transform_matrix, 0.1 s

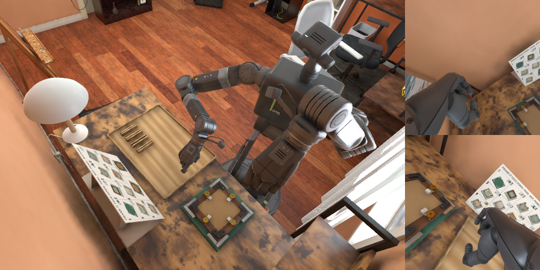R 424 -247 144, 1 1 -100, 100 -7 1, 32, tips 16 15 109, 16 79 109, 7 44 74, -10 41 66, -21 39 60. L 581 34 621, 0 0 -100, -97 25 0, 6, tips 17 -32 106, 18 -62 108, 6 -43 74, -10 -41 66, -22 -39 59. Base. Camera 893 35 1145, -53 -27 -81, -56 82 8
right matrix: 0.072 0.997 0.006 0.424 0.997 -0.072 0.007 -0.247 0.007 0.005 -1.000 0.144; gripper: 0.032; thumb: 0.016 0.015 0.109; index: 0.016 0.079 0.109; middle: 0.007 0.044 0.074; ring: -0.010 0.041 0.066; little: -0.021 0.039 0.060
left matrix: -0.249 -0.969 0.000 0.581 -0.969 0.249 0.003 0.034 -0.003 0.001 -1.000 0.621; gripper: 0.006; thumb: 0.017 -0.032 0.106; index: 0.018 -0.062 0.108; middle: 0.006 -0.043 0.074; ring: -0.010 -0.041 0.066; little: -0.022 -0.039 0.059
base: 0.000 0.000 0.000

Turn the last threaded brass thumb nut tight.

done
